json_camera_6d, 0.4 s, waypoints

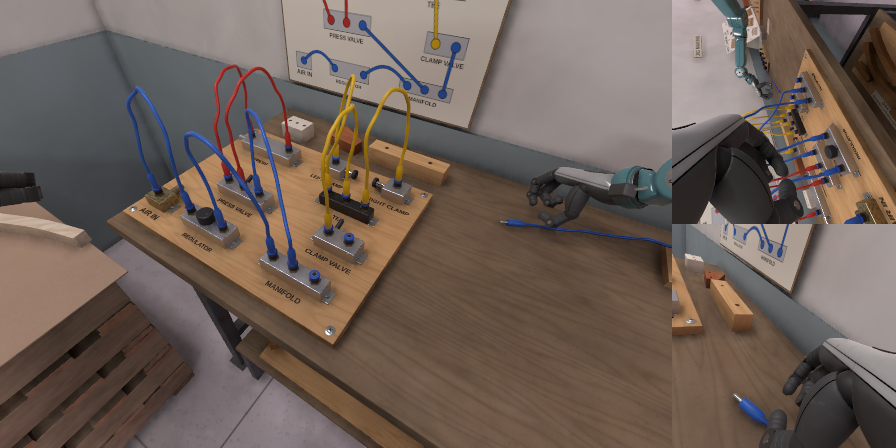R 384 -22 618, -40 61 69, -6 -76 64, 11, tips 17 29 106, 18 66 108, 7 44 74. L -374 -41 383, 5 -10 99, -100 -5 5, 0, tips 18 -36 106, 19 -58 108, 6 -43 74. Base. Head -7 46. Camera 463, 0 -70 -72
{"right": {"position": [0.384, -0.022, 0.618], "rotation": [-0.916, -0.217, -0.338, -0.057, -0.762, 0.645], "gripper": 0.011, "thumb": [0.017, 0.029, 0.106], "index": [0.018, 0.066, 0.108], "middle": [0.007, 0.044, 0.074]}, "left": {"position": [-0.374, -0.041, 0.383], "rotation": [-0.045, 0.994, 0.102, -0.998, -0.050, 0.049], "gripper": 0.000, "thumb": [0.018, -0.036, 0.106], "index": [0.019, -0.058, 0.108], "middle": [0.006, -0.043, 0.074]}, "base": [0.000, 0.000, 0.000], "head": [-0.128, 0.800]}

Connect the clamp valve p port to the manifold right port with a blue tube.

{"right": {"position": [0.387, -0.011, 0.624], "rotation": [-0.857, -0.395, -0.329, 0.062, -0.715, 0.696], "gripper": 0.011, "thumb": [0.017, 0.029, 0.107], "index": [0.018, 0.065, 0.108], "middle": [0.007, 0.044, 0.074]}, "left": {"position": [-0.374, -0.041, 0.383], "rotation": [-0.045, 0.994, 0.102, -0.998, -0.050, 0.049], "gripper": 0.000, "thumb": [0.018, -0.036, 0.106], "index": [0.019, -0.057, 0.108], "middle": [0.006, -0.043, 0.074]}, "base": [0.000, 0.000, 0.000], "head": [-0.128, 0.800]}
